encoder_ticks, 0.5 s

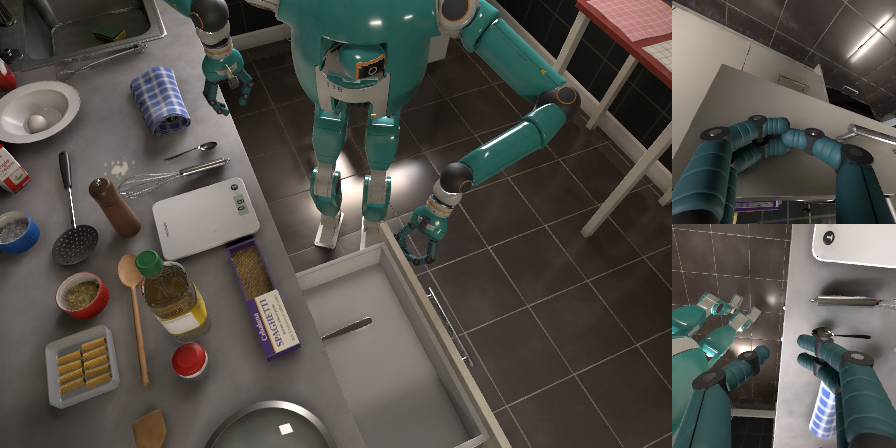R joints 145 94 -113 133 115 -81 110, 333 -260 1048, 0 0 -100, 64 -77 0, 30, tips 0 -24 146, 12 23 147, -12 22 147. L joints 61 67 -59 106 -122 45 114, 559 198 819, 49 -34 -80, 57 82 0, 0, tips 0 7 129, 12 -3 130, -12 -1 129. Torso joints 452. Base. Camera 1125 120 1832, -53 -9 -84, -16 99 0
3694,3113,758,3561,3359,1130,3303,30,0,-24,146,12,23,147,-12,22,147,2743,2810,1373,3253,664,2555,3348,0,0,7,129,12,-3,130,-12,-1,129,452,0,0,2048

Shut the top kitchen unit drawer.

3697,3116,759,3561,3360,1126,3303,30,0,-24,145,12,22,146,-12,23,147,2780,2622,1379,3142,498,2535,3435,0,0,6,129,12,-2,130,-12,-4,130,451,0,0,2048
